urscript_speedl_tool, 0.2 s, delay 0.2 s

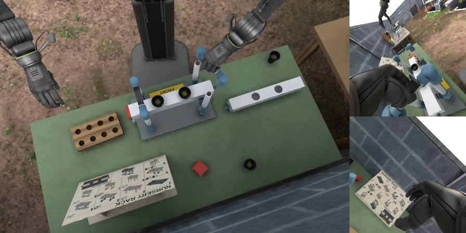R -363 736 256, 10 97 -24, 38 -26 -89, 52, tips 13 7 105, 18 71 105, 3 71 106, -11 72 102, -23 74 92. L 132 854 421, 0 100 0, 89 0 46, 16, tips 14 -24 104, 17 -53 106, 3 -52 106, -11 -51 102, -24 -50 92. Base. Camera 1215, 0 97 25, 100 0 0

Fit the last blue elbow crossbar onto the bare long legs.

speedl(in_tool([-0.002, -0.001, 0.000, 0.00, 0.00, 0.00]), a=5) # right
rq_move(92) # right
set_thumb([0.000, 0.000, 0.000]) # right
set_index([0.000, 0.000, 0.000]) # right
set_middle([0.000, 0.000, 0.000]) # right
set_ring([0.000, 0.000, 0.000]) # right
set_little([0.000, 0.000, 0.000]) # right
speedl(in_tool([-0.025, -0.037, 0.030, -0.02, -0.03, 0.30]), a=5) # left
rq_move(251) # left
set_thumb([0.000, 0.000, 0.000]) # left
set_index([0.000, 0.000, 0.000]) # left
set_middle([0.000, 0.000, 0.000]) # left
set_ring([0.002, 0.007, -0.001]) # left
set_little([-0.002, 0.006, -0.001]) # left
set_base([0.000, 0.000, 0.00])
